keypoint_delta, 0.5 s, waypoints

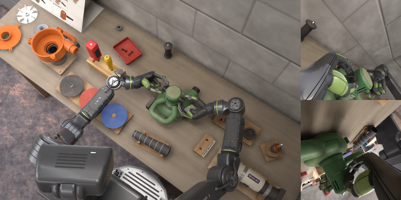R 84 1218 456, -79 0 61, -52 53 -67, 24, tips 15 27 124, 24 67 125, 6 66 125, -10 41 56, -22 41 51. L -2 1218 519, 80 0 -61, -60 -9 -79, 24, tips 15 -27 124, 24 -66 125, 6 -66 125, -10 -43 56, -22 -42 51. Base. Camera 1363, -5 93 36, 100 5 0

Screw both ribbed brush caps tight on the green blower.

R499499499481474476520529525t500497500i500503500m500504500r500499507l501498506 L501499502507462510489540485t500504500i500496500m500496499r500502508l500502507 B500500500
